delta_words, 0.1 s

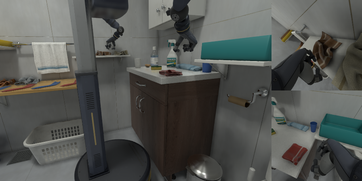R 244 -2 749, -16 87 47, 94 0 33, 16, tips 17 25 107, 17 68 108, 7 44 74, -10 40 66, -22 39 59. L -264 -54 1459, -10 99 2, 98 11 -17, 14, tips 17 -26 106, 18 -67 107, 6 -44 73, -10 -40 65, -21 -39 59. Base. Camera 1000, -1 26 97, 100 3 0

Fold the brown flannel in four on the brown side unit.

R right 0 open 1t500500499i500500500m500500499r500501500l500500500 L left 4 down 17 away 2 ccw 2 close 2t500500501i500501500m500500501r500500501l500500501
